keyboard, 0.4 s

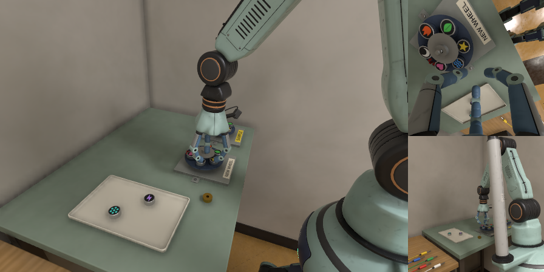R 38 350 481, -1 100 1, 9 1 -100, 36, tips 0 -26 147, 23 13 147, -23 13 147. Base. Camera 456, 4 51 86, 100 -7 0

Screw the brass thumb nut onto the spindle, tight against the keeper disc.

> d3 f44 s65 q8
